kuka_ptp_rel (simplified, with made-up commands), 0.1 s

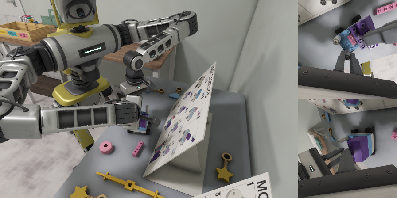R joints 92 33 -102 99 -40 59 12, 352 12 115, -44 63 -64, 36 -53 -77, 0. L joints 107 25 -106 127 -83 74 -91, 295 53 89, 0 0 -100, -18 -98 0, 14. Torso joints 308. Base. Camera 744 -332 574, -55 57 -61, 72 70 0

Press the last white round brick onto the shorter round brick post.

R: PTP_REL {A1 -0.01, A2 -0.06, A3 0.00, A4 -0.08, A5 0.02, A6 0.03, A7 0.00}
L: PTP_REL {A1 0.03, A2 0.03, A3 -0.17, A4 0.01, A5 -0.04, A6 -0.15, A7 -0.05}
L: GRIP(0.4)
